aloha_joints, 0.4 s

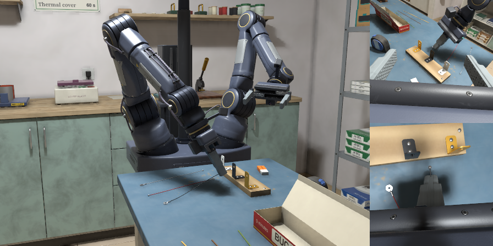R joints -2 32 10 105 -7 26 104, 510 -67 50, 28 41 -87, 96 -8 27, 0. L joints 16 -14 -3 142 80 49 51, 362 143 211, 66 -70 -27, -72 -69 5, 110. Torso joints 433. Camera 1432 -475 394, -93 30 -20, 31 95 -1
[0.281, -0.248, -0.050, 2.480, 1.400, 0.853, 0.894, 1.00, -0.043, 0.559, 0.171, 1.831, -0.122, 0.460, 1.817, 0.00, 0.433]

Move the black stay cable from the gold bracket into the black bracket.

[0.281, -0.247, -0.050, 2.480, 1.402, 0.852, 0.893, 1.00, -0.090, 0.531, 0.151, 1.911, -0.125, 0.410, 1.858, 0.00, 0.433]
